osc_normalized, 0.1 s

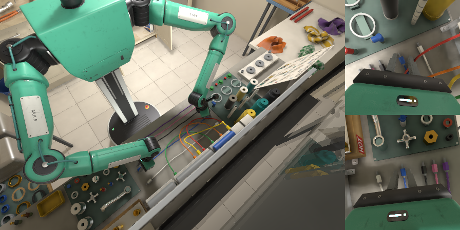R 542 -166 43, -1 -50 -87, -100 2 0, 24. L 547 357 44, 28 41 -87, 83 -55 0, 32. Base. Camera 756 -107 923, -35 28 -89, 63 78 0

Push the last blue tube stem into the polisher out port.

[0.000, 0.000, 0.000, 0.000, 0.000, 0.000, 0.57, -0.003, -0.010, -0.016, 0.000, 0.000, 0.000, 0.42, 0.000, 0.000, 0.000]
